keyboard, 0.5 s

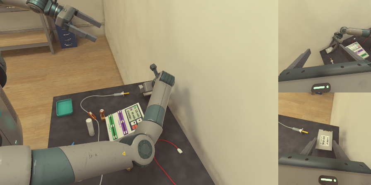R 53 653 845, -23 71 67, 94 0 33, 69. L -202 325 870, 87 50 5, -1 11 -99, 128. Base. Camera 708, 0 62 78, 100 0 0

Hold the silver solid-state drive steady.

R> d29 r6 s114 q1 x10
